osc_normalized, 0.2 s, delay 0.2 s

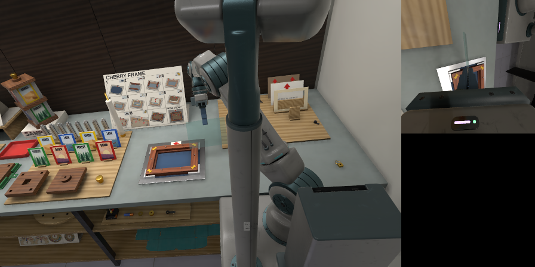R 471 264 150, -50 -5 -87, -87 -2 50, 1. Base. Camera -361 178 768, 77 10 -63, 3 -99 -13

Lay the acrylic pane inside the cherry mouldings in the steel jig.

[-0.135, 0.312, -0.022, -0.004, 0.045, 0.002, 1.00, 0.000, 0.000, 0.000]
